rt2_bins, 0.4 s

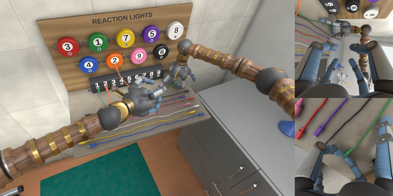R 842 -283 13, 0 0 -100, 100 3 0, 7, tips 0 -13 161, 129 0 171, 0 14 161, -132 0 168. L 650 -47 238, 51 -79 -34, 72 18 67, 55, tips 0 37 179, 37 0 179, 0 -37 179, -37 0 179. Base. Camera 169 184 821, 60 -24 -77, -33 -94 4

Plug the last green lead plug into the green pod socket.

0 116 138 180 133 131 142 255 128 128 128 127 128 128 128 128 128 137 128 133 128 128 128 128 128 128 184 128 128 128 128 128 128 128 128 128 128 128 128 128 128 128
